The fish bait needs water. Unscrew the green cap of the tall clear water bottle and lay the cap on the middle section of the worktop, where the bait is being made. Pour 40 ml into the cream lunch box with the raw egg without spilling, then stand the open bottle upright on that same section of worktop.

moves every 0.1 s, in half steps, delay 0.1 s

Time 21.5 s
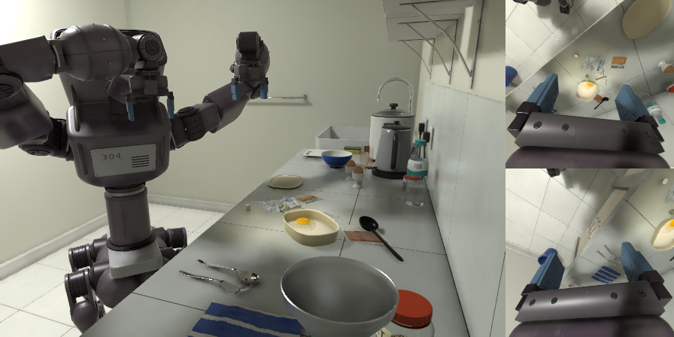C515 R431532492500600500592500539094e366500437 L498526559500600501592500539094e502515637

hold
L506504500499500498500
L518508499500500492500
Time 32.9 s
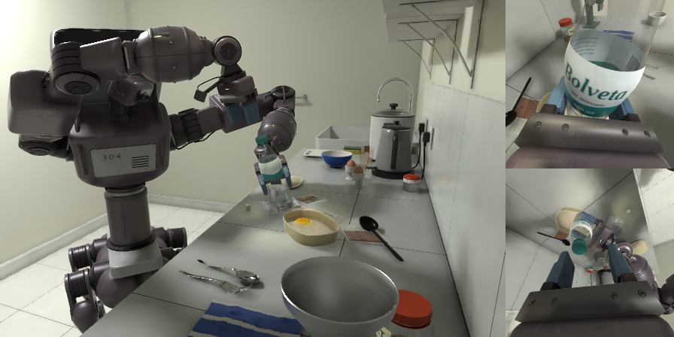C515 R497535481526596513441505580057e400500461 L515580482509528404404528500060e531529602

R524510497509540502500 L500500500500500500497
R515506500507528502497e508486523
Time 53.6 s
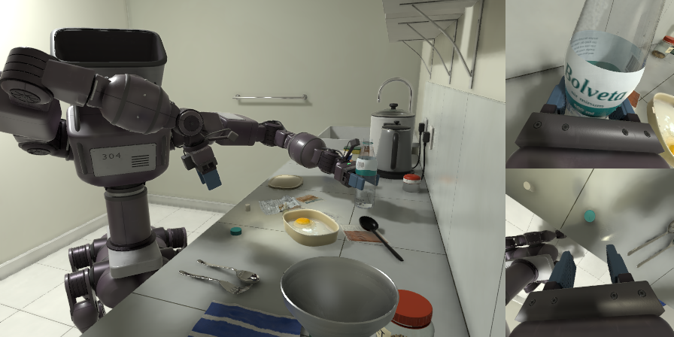C515 R471577480529595513540500408052e383503444 L593590515553518417416500446060e520567624

L500514500
hold
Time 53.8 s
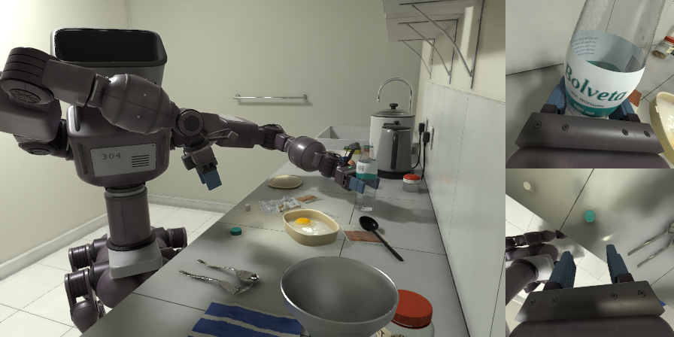C515 R471577480528595513540500408052e383503444 L593593515553517417416500446060e520570624

hold
hold
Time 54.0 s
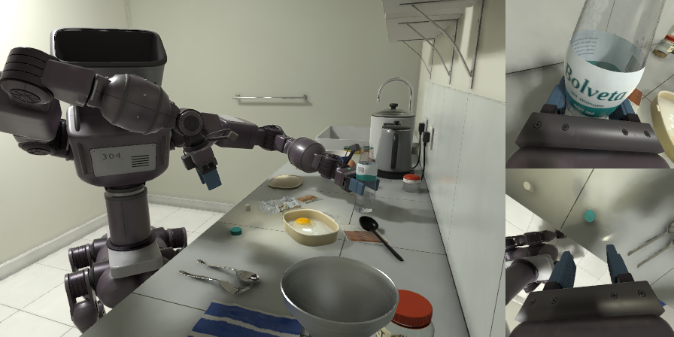C515 R471577480528595513540500408052e383503444 L593594516553517417416500446060e519571624

hold
hold
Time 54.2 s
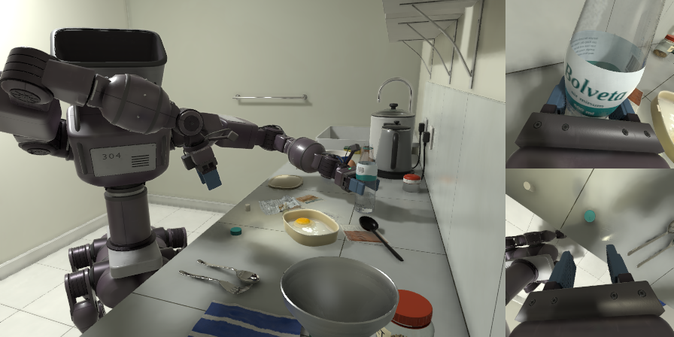C515 R471577480528595513540500408052e383503444 L593594516553517417416500446060e520571624

L500500500
L500504500
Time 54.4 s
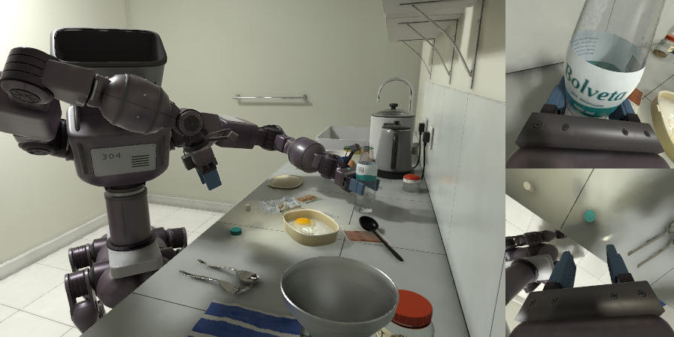C515 R471577480528595513540500408052e383503444 L593594516553517417416500446060e520571624

L500510500
L500512500
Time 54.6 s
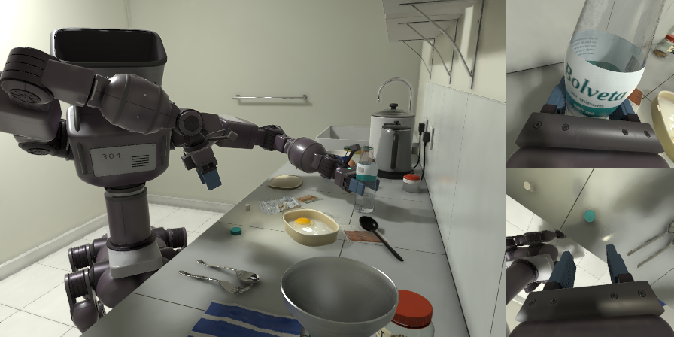C515 R471577480528595513540500408052e383503444 L593594516553517417416500446060e520571624

L498510501
L498508501
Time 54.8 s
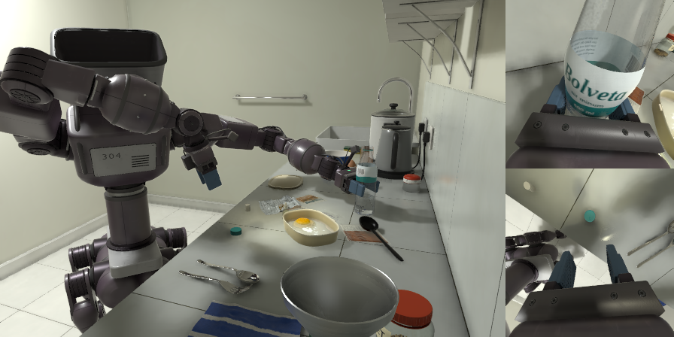C515 R471577480528595513540500408052e383503444 L593596516553517417416500446060e519572624

L500498500
hold
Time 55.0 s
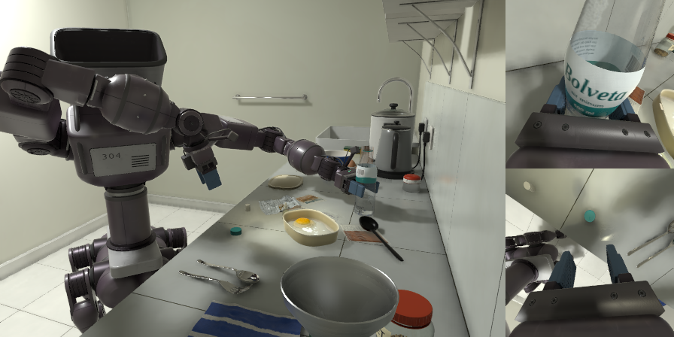C515 R471577481529595513540500408052e383503444 L593596516553517417416500446060e519573624

hold
hold
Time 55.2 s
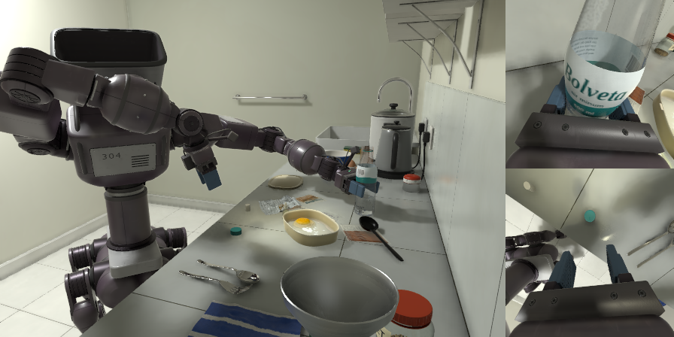C515 R471577480528595513540500408052e383503444 L593596516553517417416500446060e519572624

hold
hold
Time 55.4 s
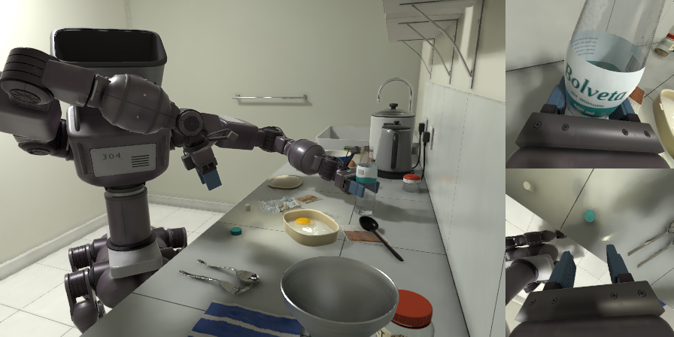C515 R471577480528595513540500408052e383503444 L593596516553517417416500446060e519572624

hold
hold
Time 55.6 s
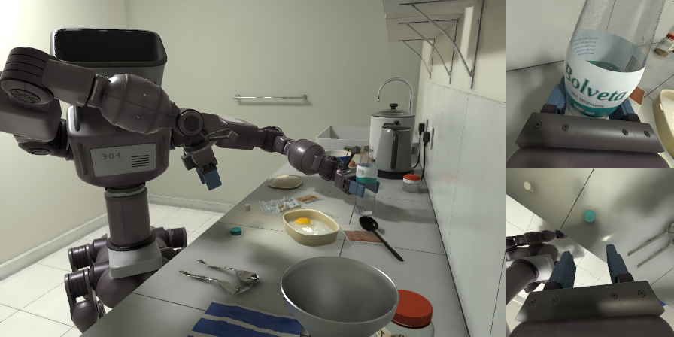C515 R471577480528595513540500408052e383503444 L593596516553517417416500446060e519572624

L498500501500500500530
hold
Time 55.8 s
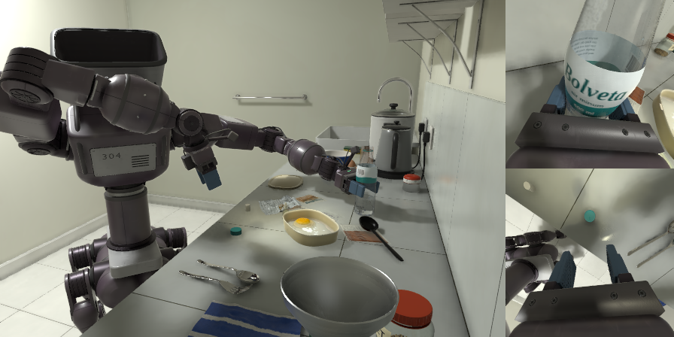C515 R471577480528595513540500408052e383503444 L593596516553517417416500446060e519572624

hold
hold
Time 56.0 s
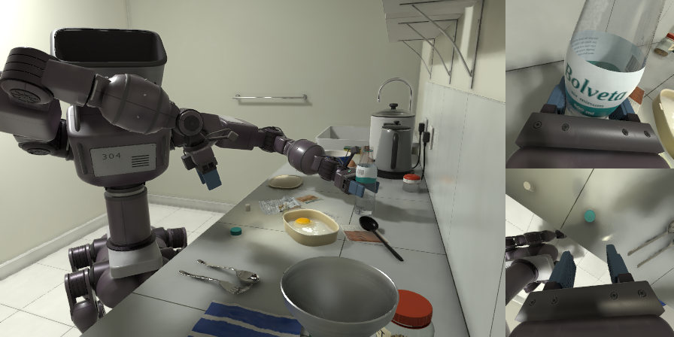C515 R471577480528595513540500408052e383503444 L593596516553517417416500446060e519572624

hold
hold
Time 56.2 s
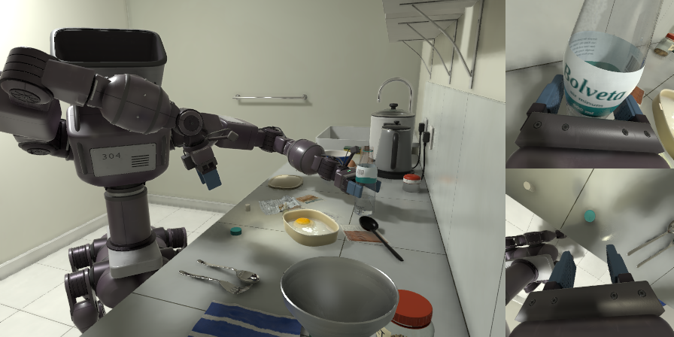C515 R471577480529595513540500408052e383503444 L593596516553517417416500446085e519572624

L499500504
L493498512
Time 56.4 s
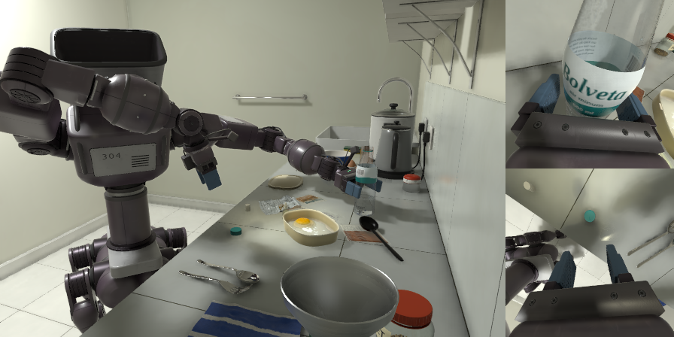C515 R471577480528595513540500408052e383503444 L593596516553517417416500446090e519572624

L484494525500500500503
L473490543
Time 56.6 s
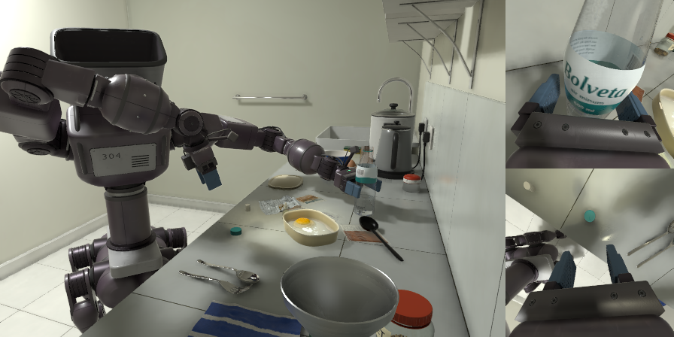C515 R471577480528595513540500408052e383503444 L592596517553517417416500446090e519572625

L464486558500500500504
L457480568
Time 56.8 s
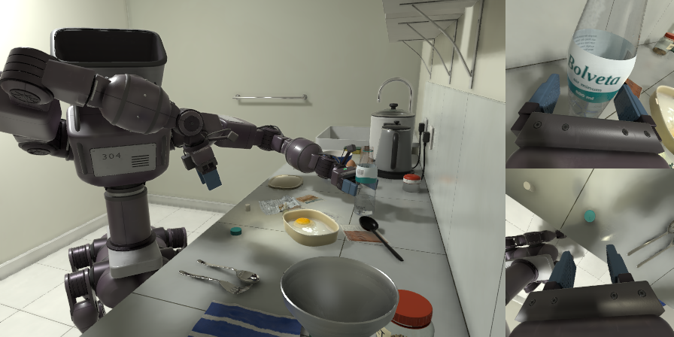C515 R471577480528595513540500408052e383503444 L590595520553517417416500446093e516571628

L455474571
L458470566
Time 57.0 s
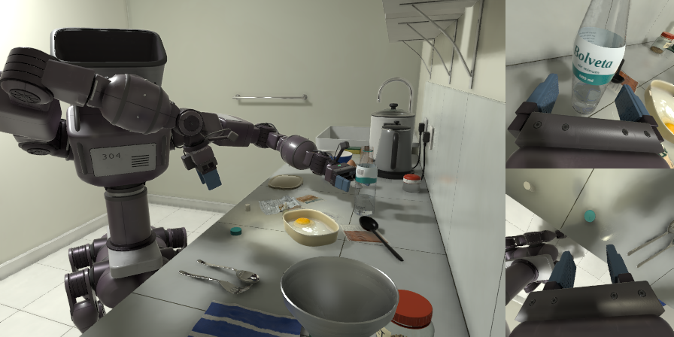C515 R471577480528595513540500408052e383503444 L586593527553517417416500446094e511569635

L465474553
L475480536
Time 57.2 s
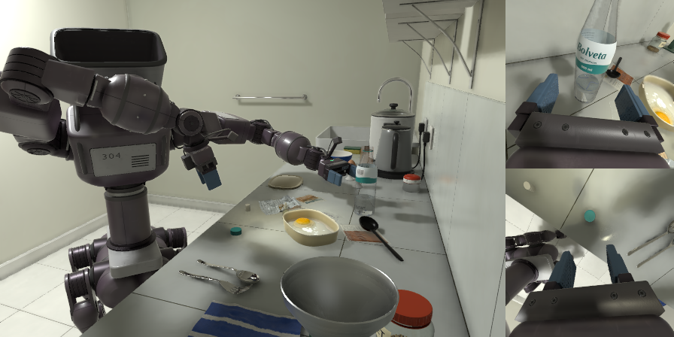C515 R471577480528595513540500408052e383503444 L581590534553517417416500446094e506565641

L486488523
L494494510
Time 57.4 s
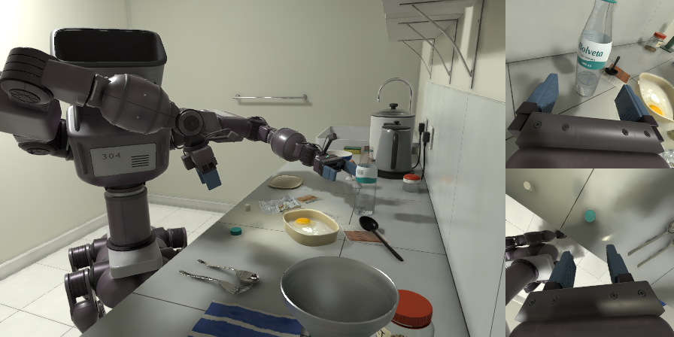C515 R471577480528595513540500408052e383503444 L579588538553518417416500446094e502563644

hold
hold
